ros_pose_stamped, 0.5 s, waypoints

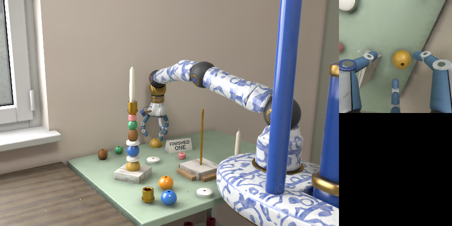R 706 35 63, 0 0 -100, 96 -28 0, 85, tips 0 -51 147, 44 25 146, -44 25 146. Base. Camera -719 966 613, 79 -55 -26, -57 -82 1
pose: {position: {x: 0.7063, y: 0.0346, z: 0.0627}, orientation: {x: 0.799, y: 0.602, z: 0.000, w: 0.001}}
gripper: {position: 0.0854}
thumb: {thumb_x: 0.0000, thumb_y: -0.0510, thumb_z: 0.1467}
index: {index_x: 0.0438, index_y: 0.0254, index_z: 0.1464}
middle: {middle_x: -0.0438, middle_y: 0.0252, middle_z: 0.1464}
base: {forward: 0.0000, left: 0.0000, turn_left: 0.000}

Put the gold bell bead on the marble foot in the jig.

pose: {position: {x: 0.7065, y: 0.0332, z: 0.0184}, orientation: {x: 0.798, y: 0.602, z: 0.000, w: 0.001}}
gripper: {position: 0.0859}
thumb: {thumb_x: 0.0000, thumb_y: -0.0512, thumb_z: 0.1467}
index: {index_x: 0.0441, index_y: 0.0256, index_z: 0.1464}
middle: {middle_x: -0.0441, middle_y: 0.0254, middle_z: 0.1464}
base: {forward: -0.0001, left: -0.0001, turn_left: 0.000}
